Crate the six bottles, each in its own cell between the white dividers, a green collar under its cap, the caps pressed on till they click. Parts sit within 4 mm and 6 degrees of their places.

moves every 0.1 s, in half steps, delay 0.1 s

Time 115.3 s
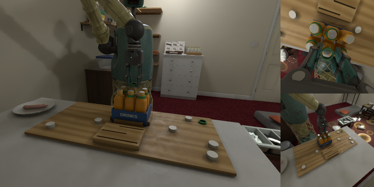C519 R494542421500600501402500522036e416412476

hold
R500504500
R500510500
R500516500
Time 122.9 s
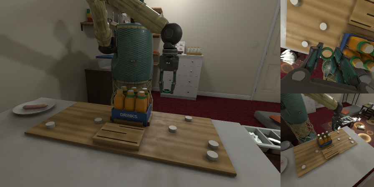C519 R530544410501600500402501522034e438430462

R396466503e411470522
R396470503e411476524
R394476501e411480526
R392484501e413484526
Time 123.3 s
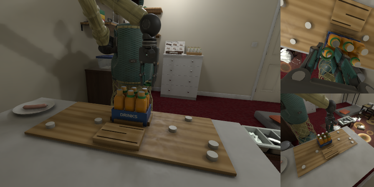C519 R508537410501600500402501522034e418423467

R394492501500498502500e415490524
R402508502e425500519
R416526502e439508511
R446534502
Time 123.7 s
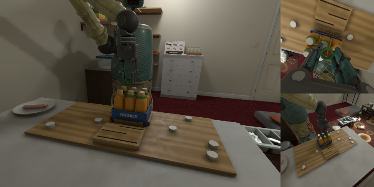C519 R486535411500600500402500521034e399421472

R476532501
R494520500
hold
hold
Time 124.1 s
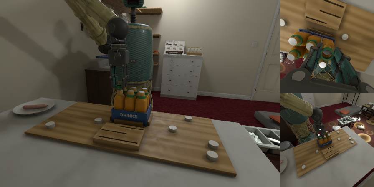C519 R478542411500600500402500521034e395423472

hold
R502506500
R502512500
R500516500
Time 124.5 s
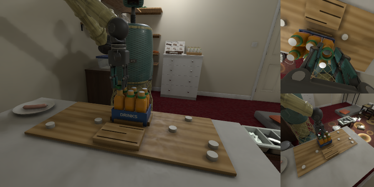C519 R478543411500600500402500521034e396423472

R500518500
R500524502
R502526502e502514490
R502524502e500514490
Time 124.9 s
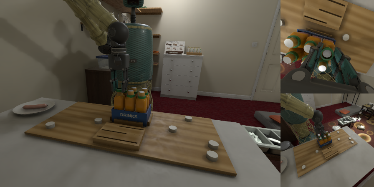C519 R478546411500600500402500521034e396424470

R500520500
R500512500
R500506502500500500510
R500502502500500500507
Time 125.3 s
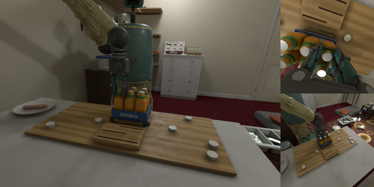C519 R478551411500600500402500521034e397427469

hold
hold
hold
hold
R500476500
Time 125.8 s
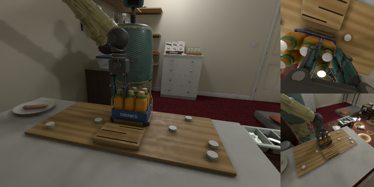C519 R478551411500600500402500521042e397427469

R498454500500500500512
R486442495500496500500e475484521
R466446488500490500500e457492520
R437470479500486500500e443506517
